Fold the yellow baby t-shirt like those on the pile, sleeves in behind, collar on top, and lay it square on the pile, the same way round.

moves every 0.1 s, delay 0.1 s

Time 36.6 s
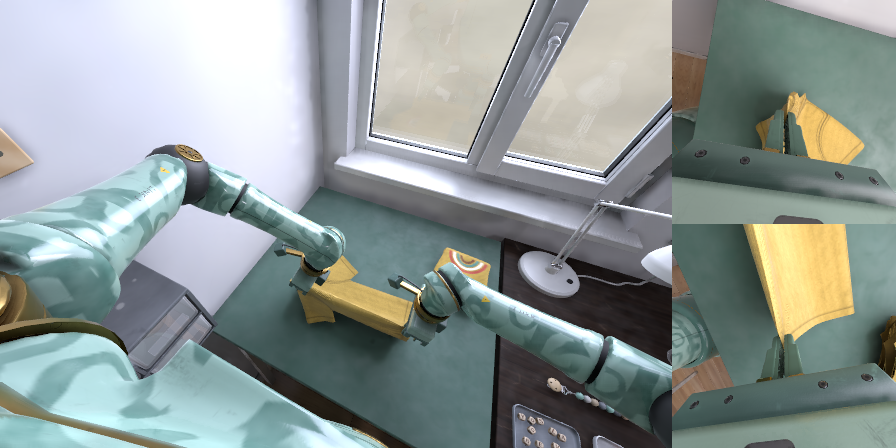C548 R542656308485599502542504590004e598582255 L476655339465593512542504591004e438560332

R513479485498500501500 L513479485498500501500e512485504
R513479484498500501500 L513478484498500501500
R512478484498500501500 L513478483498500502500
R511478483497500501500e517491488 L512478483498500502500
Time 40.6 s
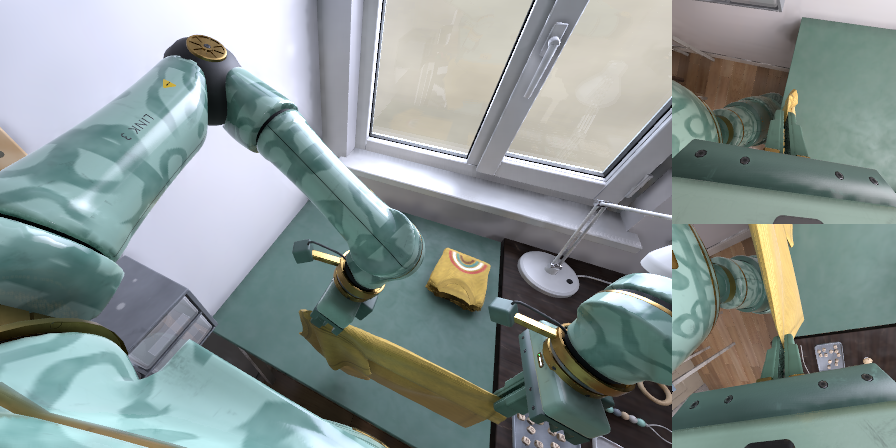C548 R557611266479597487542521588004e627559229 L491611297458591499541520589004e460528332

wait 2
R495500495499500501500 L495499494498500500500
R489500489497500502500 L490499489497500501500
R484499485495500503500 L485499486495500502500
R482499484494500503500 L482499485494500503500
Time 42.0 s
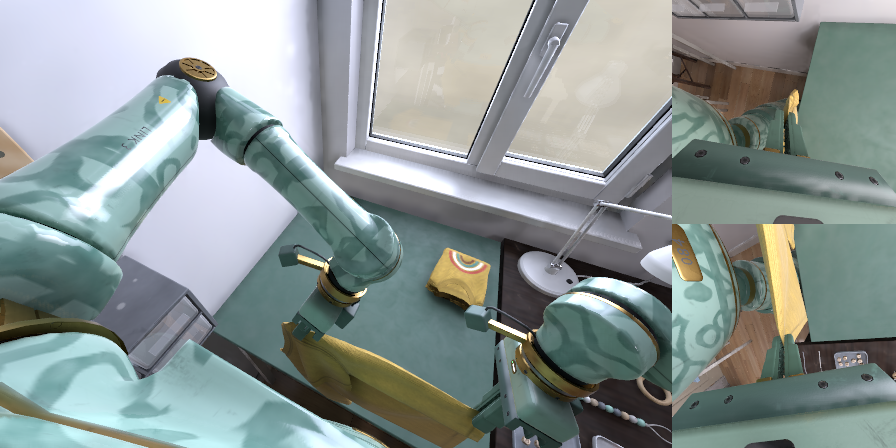C548 R550616264472593475540535585004e623565233 L485616295452587486539535585004e454536334

R509515517 L509516517
R508514516 L508515516
R507514515 L507514515
R507514514500500499500 L506514514
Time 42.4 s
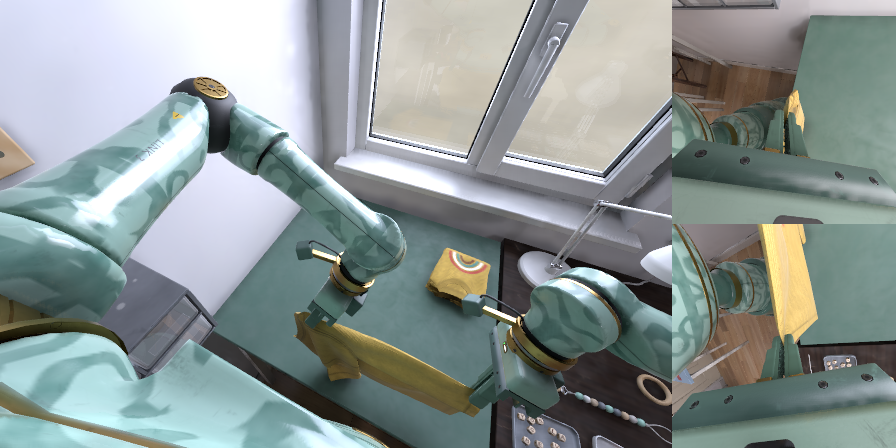C548 R554623271472593475540535585004e622566235 L488622302452587486539535585004e456541334

R507514513 L507514514
R507514513 L507515513
R507515514 L507515514
R507515514 L506515514
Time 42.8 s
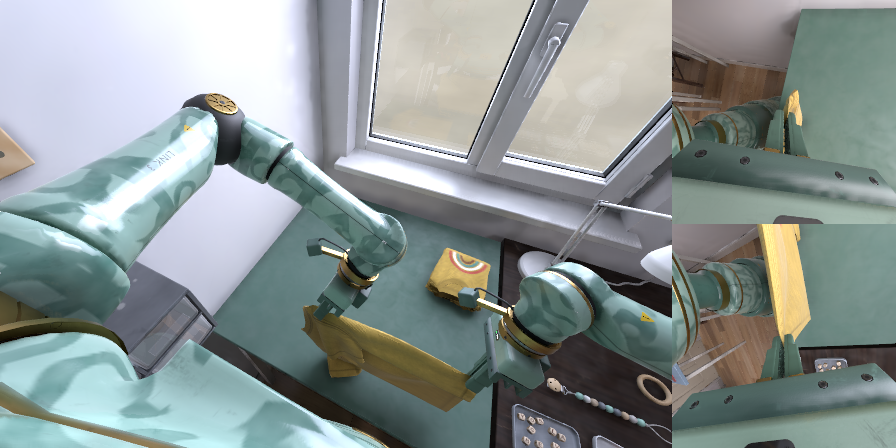C548 R557629278473593475540535585004e620568238 L491629308452587486540535585004e457546334

R506514513 L506514514
R506514513 L506515513
R506515513 L507515513
R507515513 L506515513
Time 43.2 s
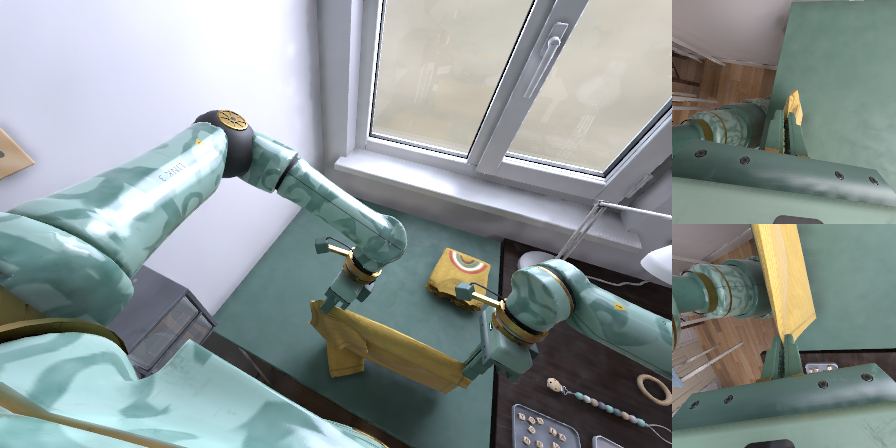C548 R560635284473593475540535585004e617570241 L494635314452587486540535585004e459551333

R507515513 L506515513
R506515513 L506516512500500499500
R505515512 L506515511
R505514510 L505514511
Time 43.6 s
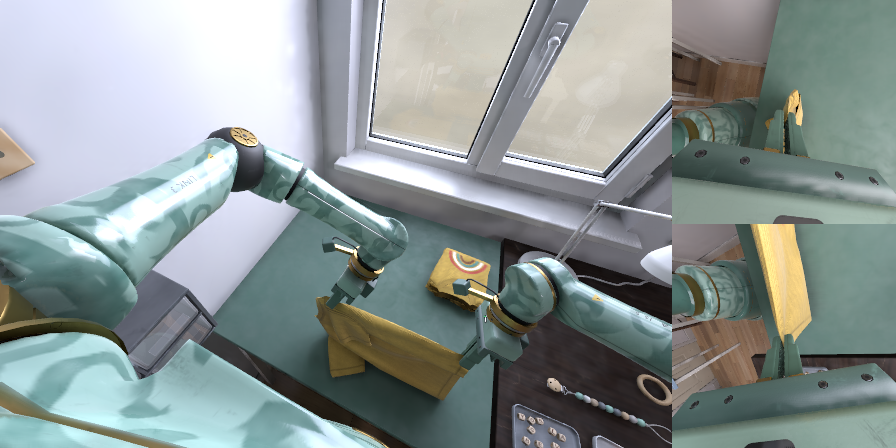C548 R562642289472593475540535585004e614572244 L497642320452587486540535585004e462556331

R504511508 L504511509
R503507506 L503508506
R502504503
hold
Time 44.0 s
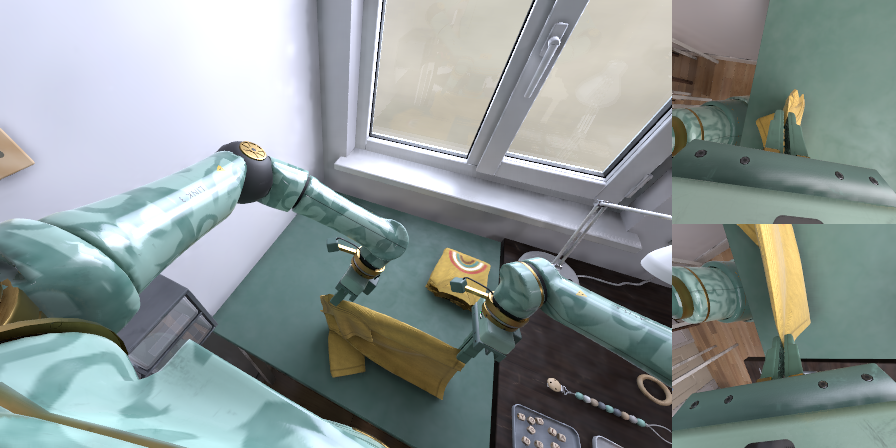C548 R564647293473593475540534585004e612574246 L498647324452587486540535585004e463559330

hold
hold
hold
hold
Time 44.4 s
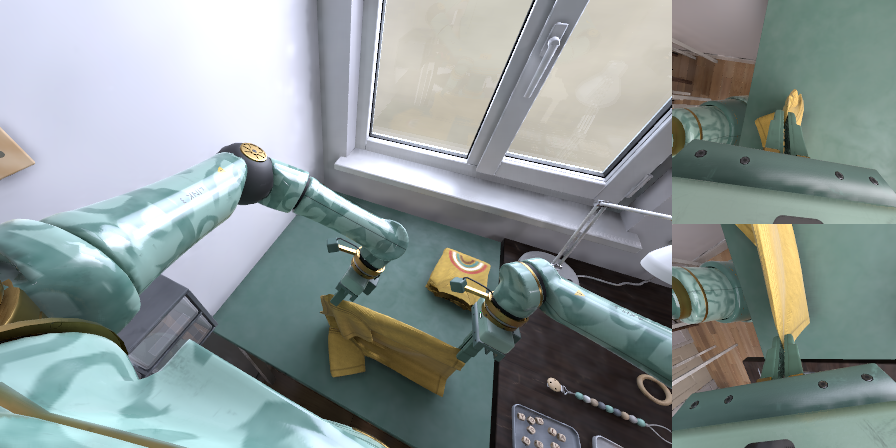C548 R564647293473593475540534585004e613574246 L498646324453587487540535585004e463559330

hold
hold
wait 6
R500499500e501504499 Le498501501
R500498500e502506499 L500499500e498502503
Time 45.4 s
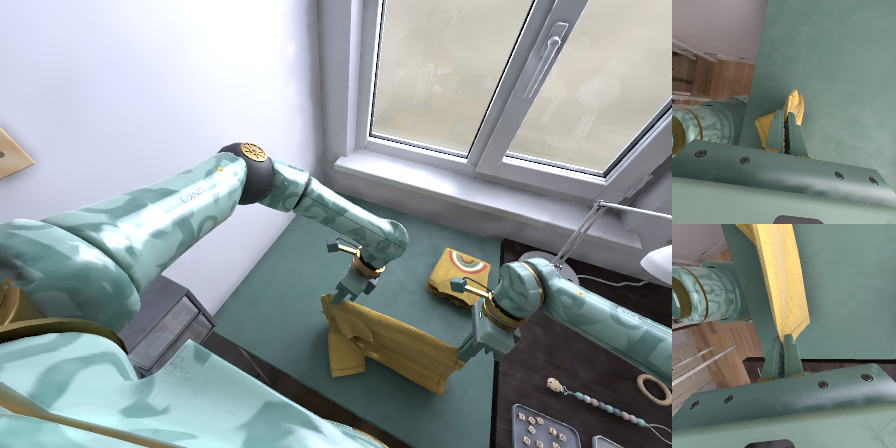C548 R564646293473593475540534585004e613574245 L498646324453587487540535585004e463559330

Re504506500 Le498502504
Re505505501 Le498502505
Re505507501 Le498503505
Re506509501 L500498500e497504506
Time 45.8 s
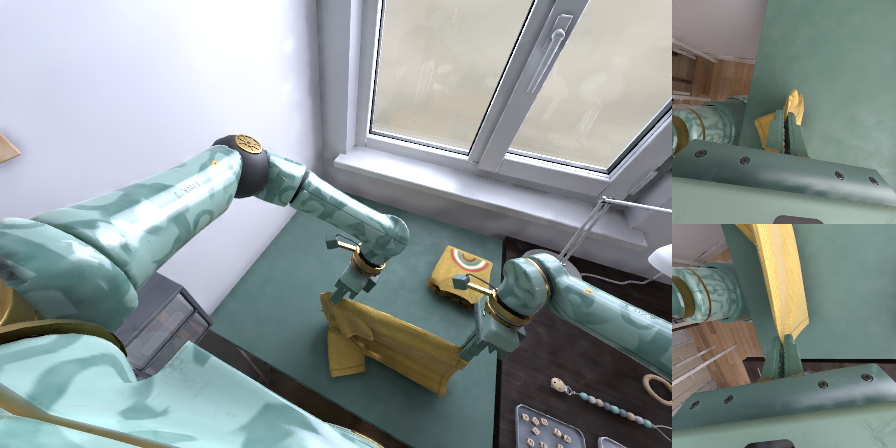C548 R564641292473593475540534585004e614572244 L498641323453587487540535585004e462556331

Re507510501 Le497504507
R499499500e507511502 Le497504507
Re507511502 Le498505507
Re507511502 Le498505507
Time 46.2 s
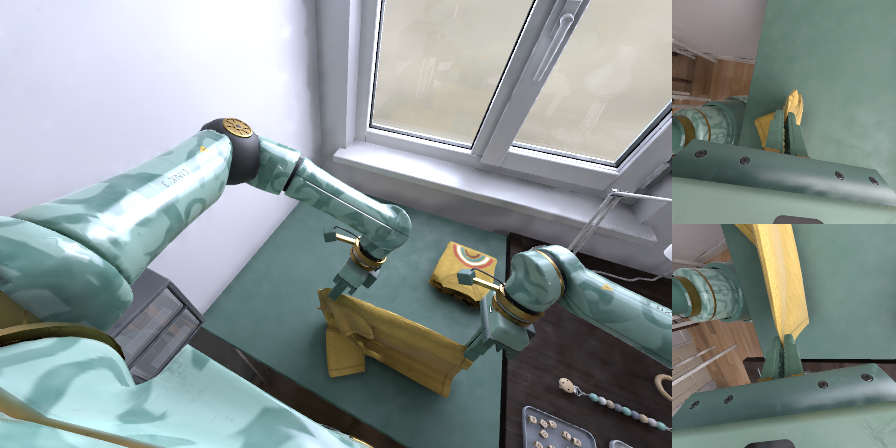C548 R563633290473593476540534585004e616568243 L497633321453587487540534585004e459550332

Re507511502 Le498505507
Re507511503 Le498505507
R500499500e507512503 Le498506507
Re507513503 Le498506506
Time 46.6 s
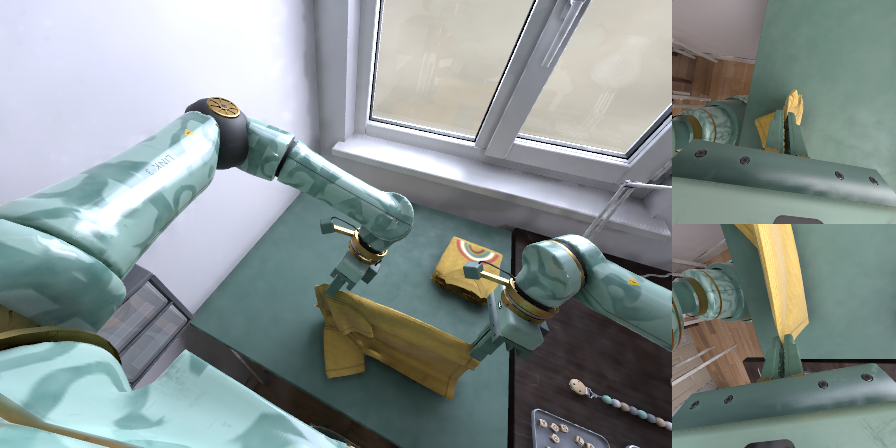C548 R562624287473593475540534585004e618564242 L496624318453587487540534585004e457543332

R499499500e506513504 Le499505506
Re506512504 Le499505506
R500500500e505510503 Le499505505
Re504508502 L500500500e499504503
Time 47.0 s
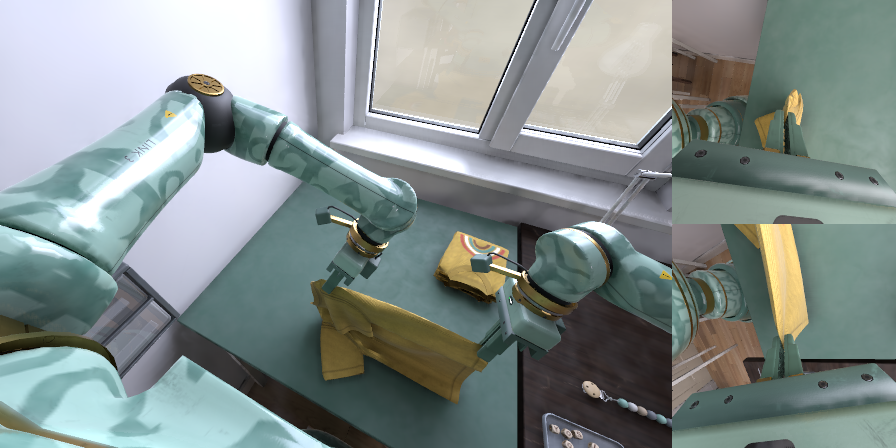C548 R560616285473593475540534585004e619561240 L494615315453587487540535585004e455537332

Re503506502 Le500503502
R499501499
Re501503501 Le500502501
hold
